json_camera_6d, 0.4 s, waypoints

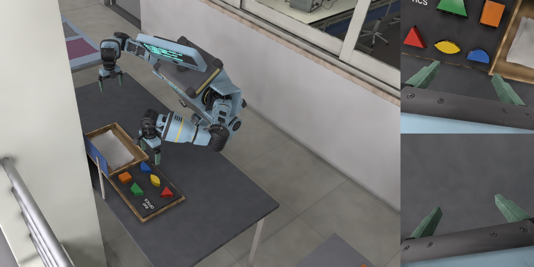R -515 -274 2189, -6 77 64, 78 -36 51, 110. L -232 100 1750, -6 77 63, -62 -53 58, 108. Base. Camera 2153, 6 -76 -64
{"right": {"position": [-0.515, -0.274, 2.189], "rotation": [-0.622, -0.526, 0.580, 0.781, -0.363, 0.508], "gripper": 0.110}, "left": {"position": [-0.232, 0.100, 1.750], "rotation": [-0.781, 0.359, -0.511, -0.622, -0.526, 0.580], "gripper": 0.108}, "base": [0.000, 0.000, 0.000]}

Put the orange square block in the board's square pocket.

{"right": {"position": [-0.515, -0.274, 2.189], "rotation": [-0.622, -0.527, 0.579, 0.781, -0.363, 0.508], "gripper": 0.110}, "left": {"position": [-0.135, 0.084, 1.792], "rotation": [-0.781, 0.363, -0.508, -0.622, -0.525, 0.581], "gripper": 0.110}, "base": [0.000, 0.000, 0.000]}
